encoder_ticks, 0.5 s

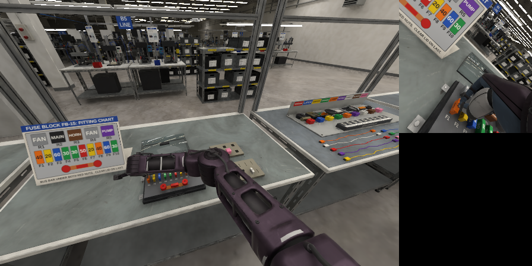R joints 78 -1 -96 68 43 -71 81, 578 118 80, 0 0 -100, 100 1 0, 0, tips 13 35 102, 15 43 103, 5 37 60, -8 34 54, -18 33 48. Torso joints 768. Base. Head -14 35. Camera 137 -23 605, 79 -20 -58, -25 -97 0
2931,2034,951,2827,2541,1244,2965,0,13,35,102,15,43,103,5,37,60,-8,34,54,-18,33,48,768,0,0,2048,1884,2451

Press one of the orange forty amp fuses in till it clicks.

2897,2022,941,2787,2515,1278,2966,3,13,29,104,14,51,106,5,36,63,-8,34,56,-18,33,50,767,0,0,2048,1883,2452
